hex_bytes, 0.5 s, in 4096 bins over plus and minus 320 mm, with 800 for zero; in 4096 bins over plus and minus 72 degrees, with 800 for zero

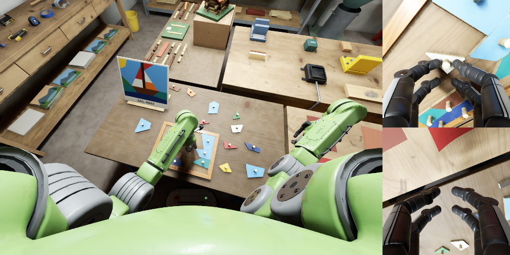R 538 670 283, 0 100 0, -58 0 -81, 17, tips 18 -17 146, 18 17 147, -18 17 146, -18 -17 146. L -19 747 291, 0 100 0, 51 0 -86, 18, tips 18 17 147, 18 -17 146, -18 -17 147, -18 17 146. Base. Head 0 62. Camera 781, 0 88 47, 100 0 0

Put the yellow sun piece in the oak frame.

800800800800800800DCC80080080080080080080080080080080080081B83F745800801838DC1800800800800800800800800800800800800800800800800800
